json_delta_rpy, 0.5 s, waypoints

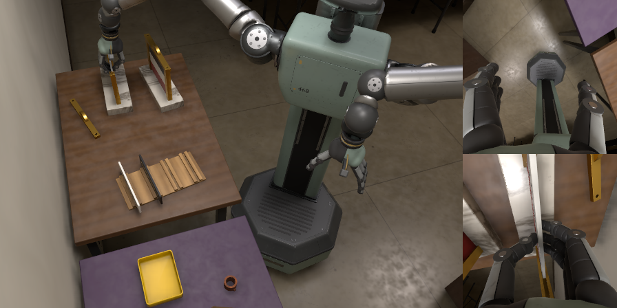R 95 -824 115, 8 -12 -99, 61 -78 14, 0, tips 0 -10 144, 23 7 146, 0 7 146, -23 7 146. L 394 115 281, 0 0 -100, 0 -100 0, 126, tips 0 76 145, 23 -74 147, 0 -74 147, -23 -74 147. Base. Camera 1144 39 1195, -60 -19 -78, -36 93 5

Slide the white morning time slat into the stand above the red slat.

{"right": {"position": {"x": 0.0, "y": 0.3, "z": 6.1}, "rotation": {"roll": 0.1, "pitch": 0.0, "yaw": 0.1}, "grip": 0.07, "thumb": {"thumb_x": 0.0, "thumb_y": -6.8, "thumb_z": 0.4}, "index": {"index_x": 0.0, "index_y": 7.3, "index_z": 0.5}, "middle": {"middle_x": 0.0, "middle_y": 7.6, "middle_z": 0.5}, "ring": {"ring_x": 0.0, "ring_y": 7.6, "ring_z": 0.5}}, "left": {"position": {"x": 0.1, "y": -0.5, "z": 0.1}}, "base": {"forward": -0.2, "left": -0.1, "turn_left": 0.0}}
